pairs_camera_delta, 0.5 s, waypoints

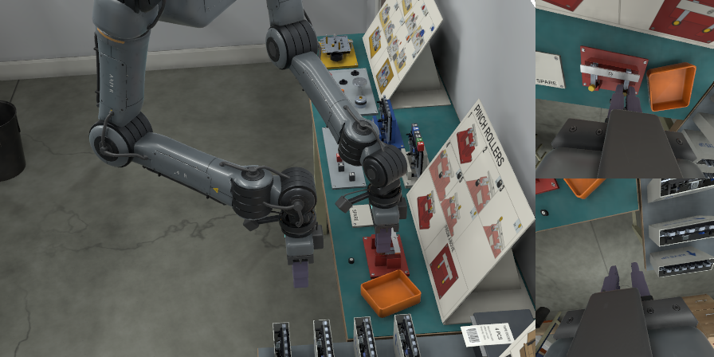R 63 189 1636, 6 80 60, 5 60 -80, 25. L 246 141 1796, 6 80 60, 4 60 -80, 8. Base. Camera 1271, -6 -80 -60

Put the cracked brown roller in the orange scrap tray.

R: position x=+23 y=-9 z=+18 | L: position x=-2 y=-24 z=-13 rotation rx=+0.0 ry=+0.0 rz=+0.0 grip=-8 | base forward=+0 left=+0 turn_left=+0.0
